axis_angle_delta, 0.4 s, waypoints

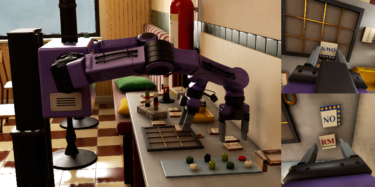R 628 -162 800, 0 0 -100, 99 13 0, 72. L 478 -1 800, -28 5 -96, -3 100 6, 54. Base. Camera 230 -1532 1296, 5 97 -23, 100 -6 -2

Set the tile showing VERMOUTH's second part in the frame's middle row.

right position: 0.0 -0.1 -0.5; rotation: 0.02 -0.17 -0.98 0.6
left position: 0.0 0.0 -0.2; rotation: 0.43 -0.64 0.63 0.2; gripper: 4.9
base: 0.0 0.0 0.0
